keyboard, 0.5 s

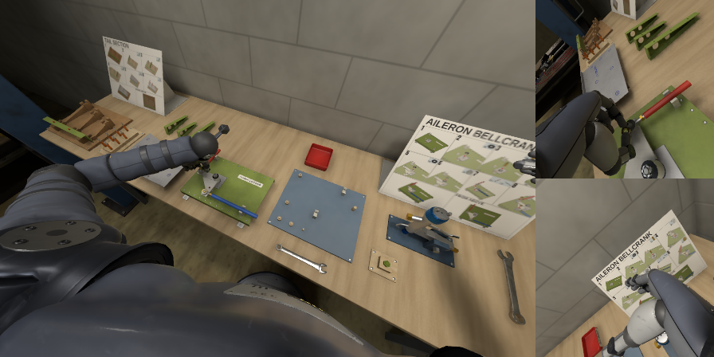R 486 255 212, -49 43 76, 87 29 40, 96, tips 15 -12 123, 21 106 124, 4 106 125, -13 107 122, -28 104 102. L -255 548 418, 0 100 0, 86 0 -51, 3, tips 18 -33 107, 18 -57 108, 6 -45 63, -10 -43 56, -22 -42 51. Base. Head 17 56. Camera 613, 0 83 56, 100 0 0

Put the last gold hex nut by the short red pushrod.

L> a14 f9 w6 q3 x3
